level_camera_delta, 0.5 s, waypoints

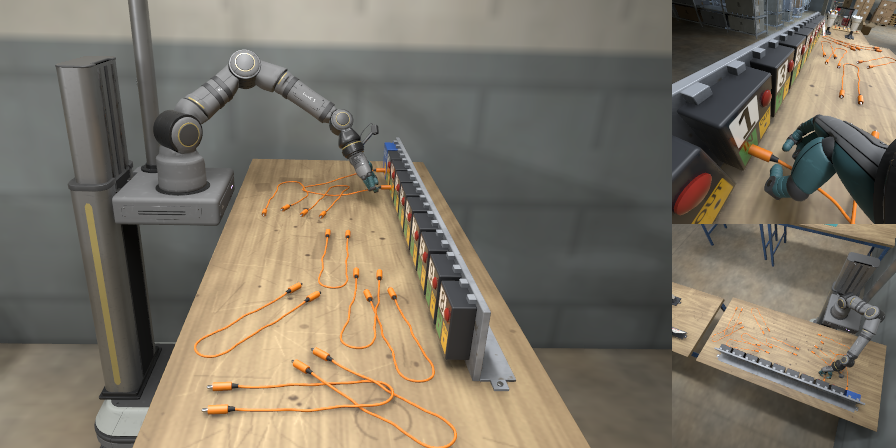R 135 519 1466, 55 82 19, -3 24 -97, 13, tips 14 21 92, 14 56 92, 5 37 59. Base. Camera 1422, 1 40 92, 100 -3 0

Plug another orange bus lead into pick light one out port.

R424471472491561505514t499492499i498511500m500499503 B500500500
